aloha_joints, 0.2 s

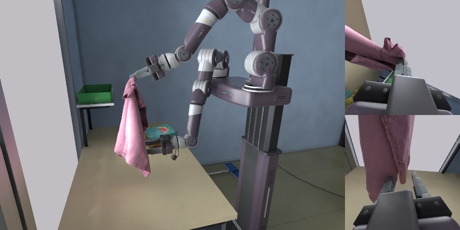R joints -44 86 59 17 53 -72 -34, 532 27 177, 99 -10 -10, -6 -95 32, 50. L joints -12 0 49 97 -3 -31 92, 580 79 528, 89 -21 -41, 40 -9 91, 3. Torso joints 958. Base. Camera 655 963 639, -25 -92 -30, -96 26 0
[-0.202, -0.005, 0.847, 1.684, -0.048, -0.539, 1.603, 0.03, -0.761, 1.493, 1.023, 0.294, 0.916, -1.262, -0.586, 0.54, 0.958, 0.000, 0.000, 0.000]

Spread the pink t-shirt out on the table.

[-0.201, -0.005, 0.848, 1.684, -0.049, -0.543, 1.604, 0.00, -0.726, 1.569, 0.951, 0.260, 0.885, -1.245, -0.587, 0.50, 0.959, 0.000, 0.000, 0.000]
